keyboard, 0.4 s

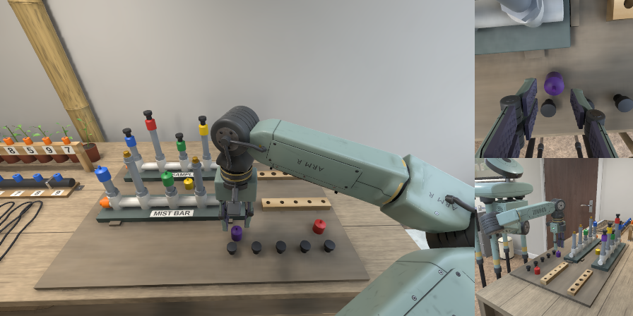R -2 402 304, 0 100 0, 100 0 -6, 40. Base. Head 0 35. Camera 486, 0 58 81, 100 0 0

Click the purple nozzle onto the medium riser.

> f13 w1
